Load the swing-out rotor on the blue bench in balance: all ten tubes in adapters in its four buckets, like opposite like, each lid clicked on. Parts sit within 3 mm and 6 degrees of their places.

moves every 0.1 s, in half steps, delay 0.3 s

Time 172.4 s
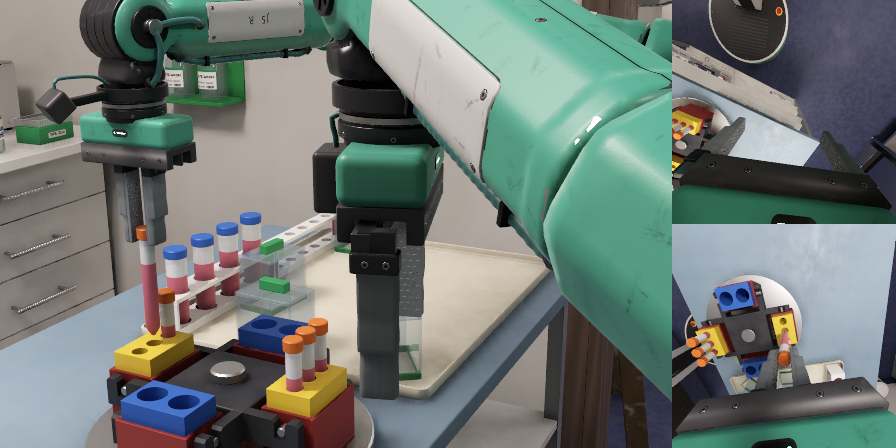C516 R449568481500600500412500547018e519516543 L509556382500600500481500402110e541526299

hold
R503498503
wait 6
R502504501
R502512500502500500500
R502522500
R502528500
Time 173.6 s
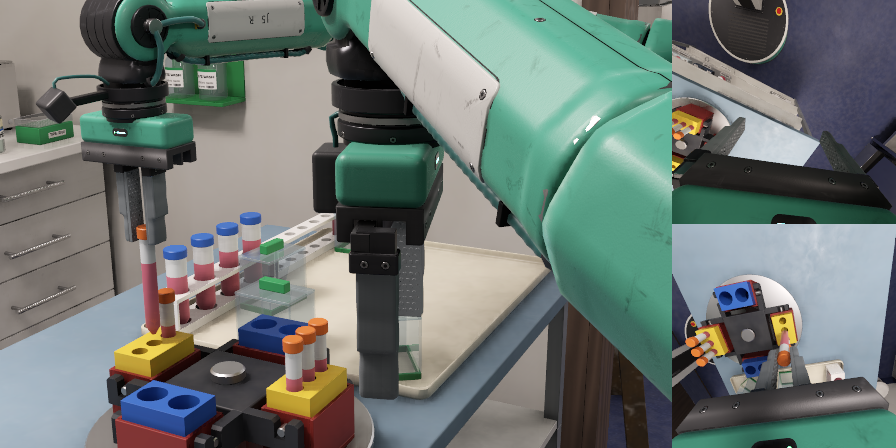C516 R449568481500600500412500547018e519516543 L509556382500600500481500402110e541526299

R502534501
R503538503
R503540503
R502540501
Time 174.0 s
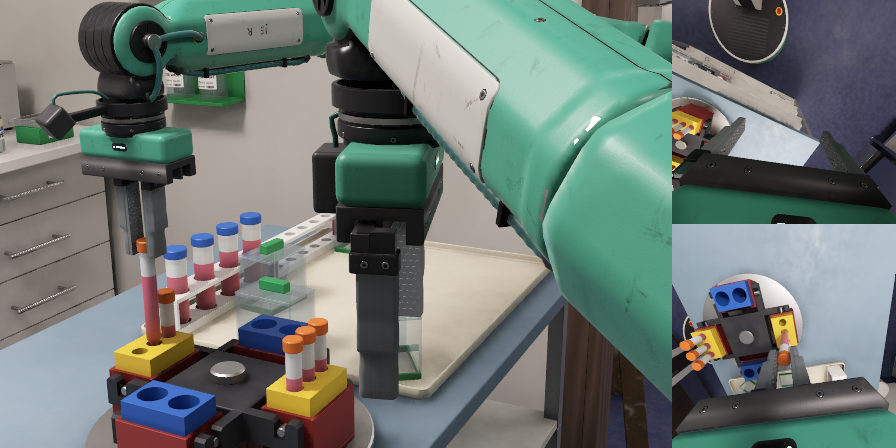C516 R449573481501600500412500547018e518519542 L509556382500600500481500402110e541526299

R502540501
R502536501
R502530501
R504522501
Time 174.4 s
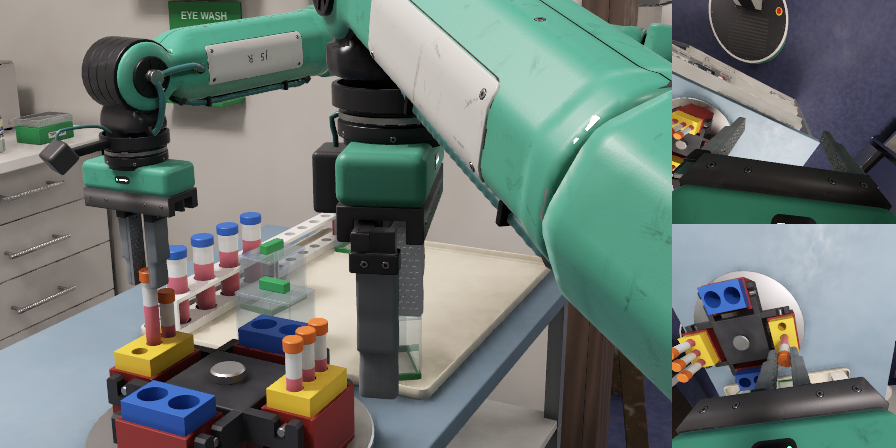C516 R449582481501600500412500547018e518523543 L509556382500600500481500402110e541526299

R504510501
hold
hold
hold
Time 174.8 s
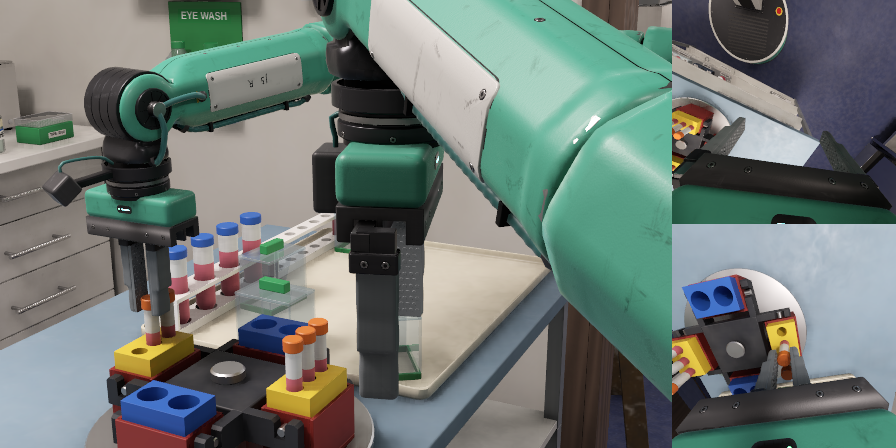C516 R449588481500600500412500547018e518525543 L509556382500600500481500402110e541526299

R502502501500500500513
hold
hold
hold
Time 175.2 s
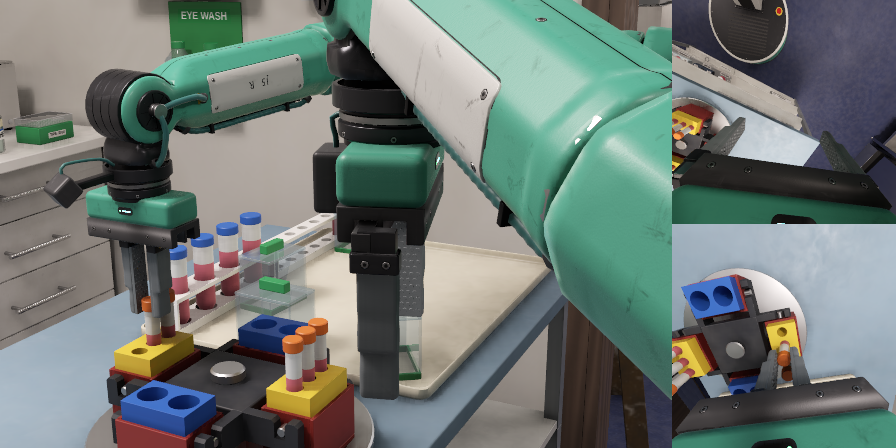C516 R449588481500600500412500547030e518526543 L509556382500600500481500402110e541526299

hold
hold
hold
R505470511
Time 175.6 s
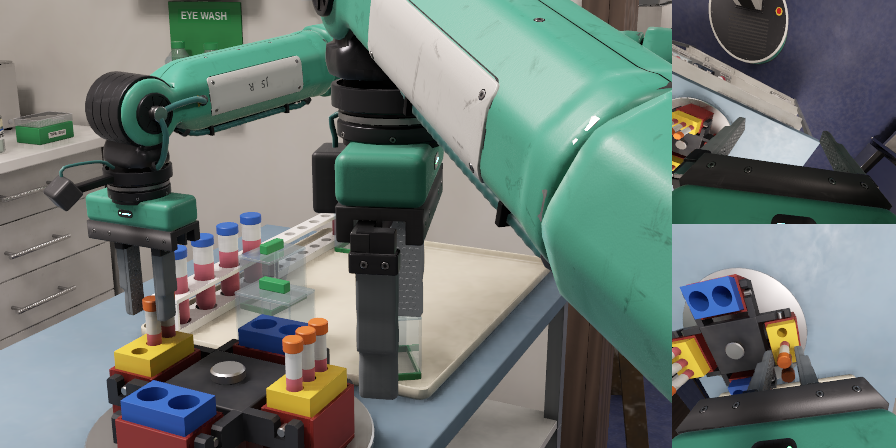C516 R449589481500600501412500547031e518526543 L509556382500600500481500402110e541526299

R508442525
R517436555
R528452582
R531472604
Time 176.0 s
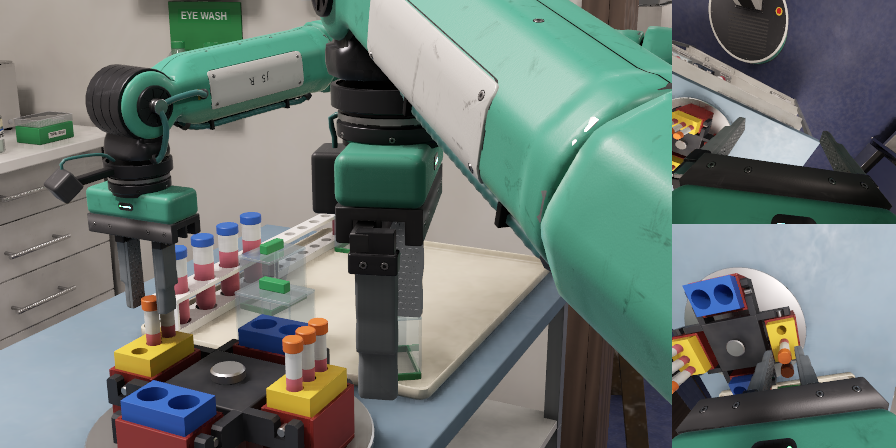C516 R450581484500600501412500547031e519523545 L508556382500600500481500402110e541526299

R532490607
R532500607
R532502607
R532502607e554502569
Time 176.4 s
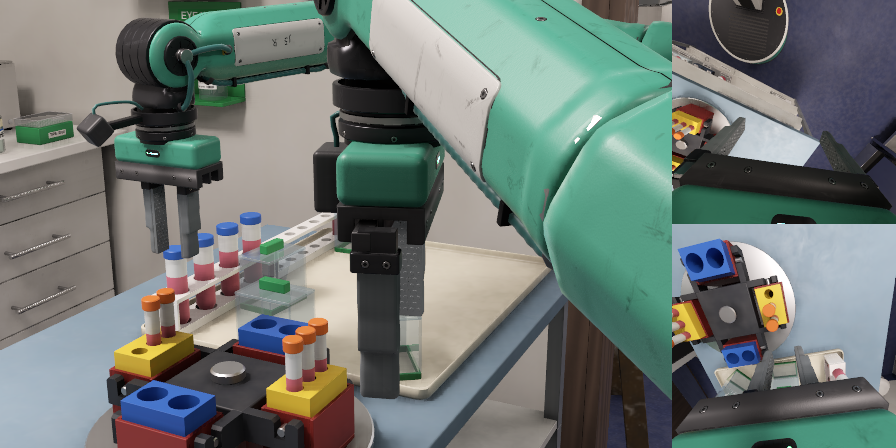C516 R455577502500600500412500547031e527520561 L509556382500600500481500402110e541526299

R534502609e555502565
R534502607e556504561
R534502609500500500503e557504556
R532502607
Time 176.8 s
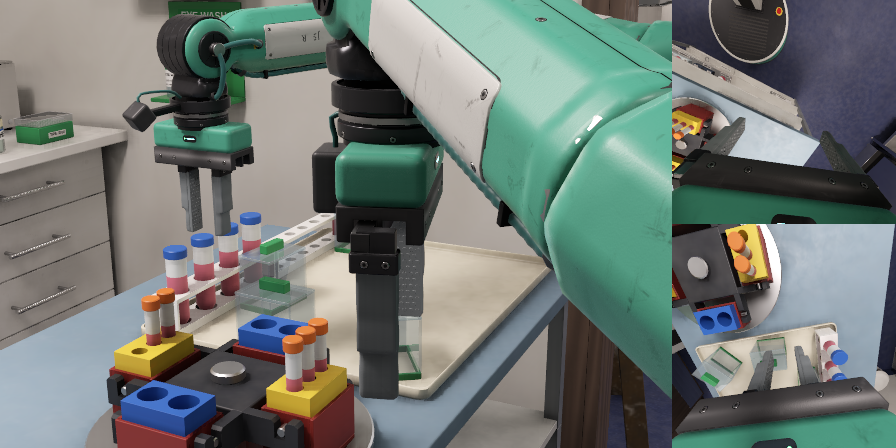C516 R461577524500600500412500547031e539520576 L509556382500600500481500402110e541526298

R532502607
R532502607
R534502607
R534502607
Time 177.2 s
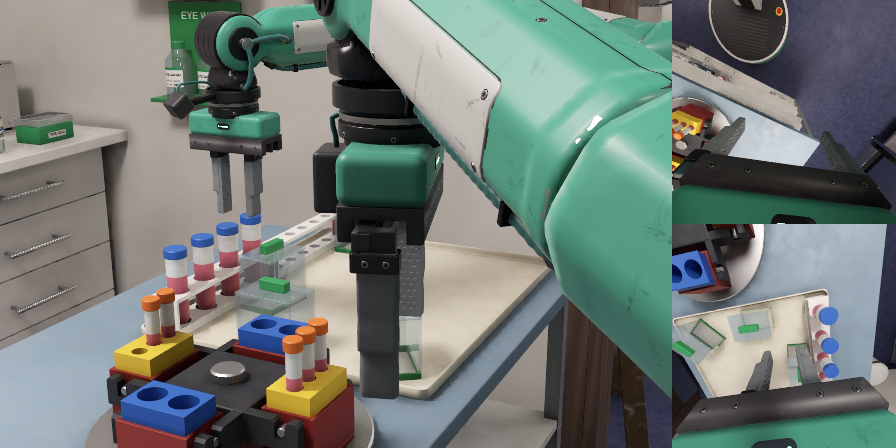C516 R468578547500600500412500547034e551522588 L509556382500600500481500402110e541526298

R534502607
R534502607
R534502605e542502523
R534502605
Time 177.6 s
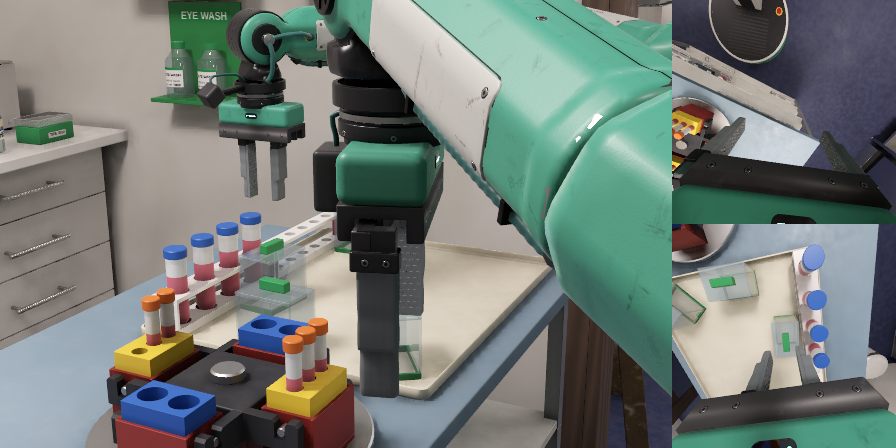C516 R474579569500600500412500547034e563524596 L509556382500600500481500402110e541526298

R532502606
R534502607500500500500
R534502605
R534502605
